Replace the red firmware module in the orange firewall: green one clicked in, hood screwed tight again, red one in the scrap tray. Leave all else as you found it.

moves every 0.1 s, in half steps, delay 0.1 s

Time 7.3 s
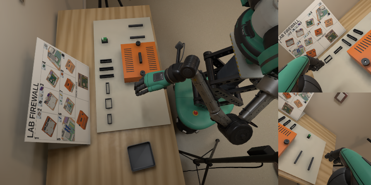C567 R541644448501600501400501501096t515488623i521606624m504606625r487607622l472604602e610637506 L520664329500600501600500499096t515512623i521394624m504394625r488393622l472396602e600664284

hold
B502500501
B509501505
R498500500 B517501511
B525502516
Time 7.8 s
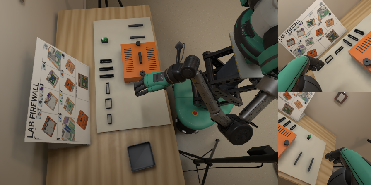C567 R539643447500600500400500500096t515488623i521606624m504606625r487607622l472604602e608637506 L520663328499600501600501500096t515512623i521394624m504394625r488393622l472396602e599664284

B531502519
B534503521
B535503522
B535503521
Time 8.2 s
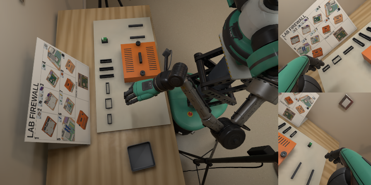C567 R521644439501600501400501495096t515488623i521606624m504606625r487607622l472604602e589637503 L509664319500600501600500506096t515512623i521394624m504394625r488393622l472396602e592664280

B532503519
B526502516
B519501512
B511501507
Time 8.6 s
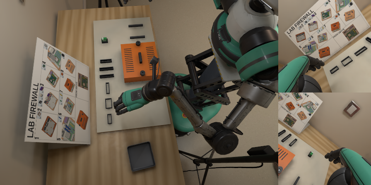C567 R505644431501600501401501489096t515488623i521606624m504606625r487607622l472604602e570637498 L500665310500600501599500511096t515512623i521394624m504394625r488393622l472396602e585664276

hold
hold
hold
hold
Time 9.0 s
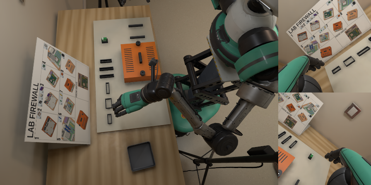C567 R504644429501600501401501488096t515488623i521606624m504606625r487607622l472604602e565637496 L499664309499600501599500512096t515512623i521394624m504394625r488393622l472396602e584664275

hold
hold
hold
hold
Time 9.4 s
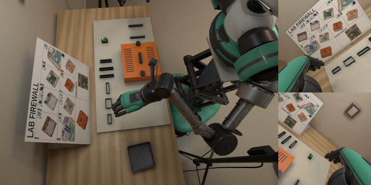C567 R504644429501600501401501489096t515488623i521606624m504606625r487607622l472604602e565637496 L499664309500600501599500512096t515512623i521394624m504394625r488393622l472396602e584664275

hold
Li501500500r500508501l500502501
Li502500500m501500500r500538496l502520507
Li502500500m502500500r502563471l505551498
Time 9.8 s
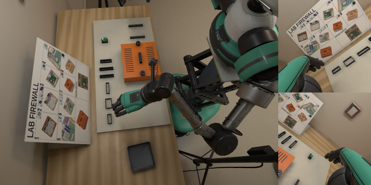C567 R504644430501600501401501489096t515488623i521606624m504606625r487607622l472604602e566637496 L499664309500600501599500512096t515512623i522395624m504394625r488399622l472398603e584664275

Lr502553450l507562471
Lr502525452l505540452
Lr501504474l502514464
Ll500500485
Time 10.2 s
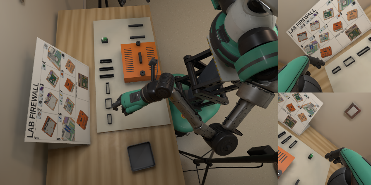C567 R504644430501600501401501489096t515488623i521606624m504606625r487607622l472604602e566637496 L499664309500600501599500512096t515512623i523394624m506394625r490460571l479462569e584664275

Lr500500498l500499495
Lr500500498
Ri501500500r500492501l500499501
Ri502500500m501500500r500462496l502480507
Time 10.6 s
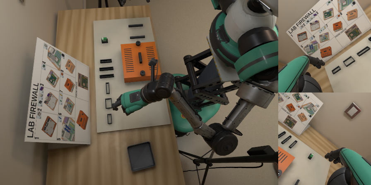C567 R504644430501600501401501489096t515488623i521606624m504606625r487606622l472604602e566637496 L499664309500600501599500512096t515512623i523394624m506394625r490460566l478461560e584664275

Rm502500500r502437471l505448498
Ri502500500m502500500r502447450l507438471
Rr502475452l505460452
Rr501496474l502487464
